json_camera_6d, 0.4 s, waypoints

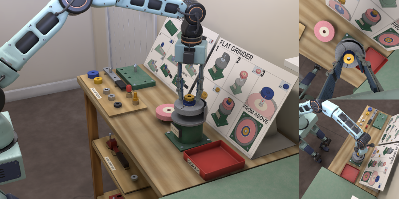R 133 -18 1367, 2 88 47, 97 10 -23, 44. Base. Camera 798, -2 -89 -46
{"arm": {"position": [0.133, -0.018, 1.367], "rotation": [0.250, -0.460, 0.852, 0.968, 0.103, -0.229], "gripper": 0.044}, "base": [0.000, 0.000, 0.000]}

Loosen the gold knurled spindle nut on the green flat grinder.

{"arm": {"position": [0.133, -0.018, 1.367], "rotation": [0.879, -0.235, 0.414, 0.476, 0.408, -0.779], "gripper": 0.044}, "base": [0.000, 0.000, 0.000]}
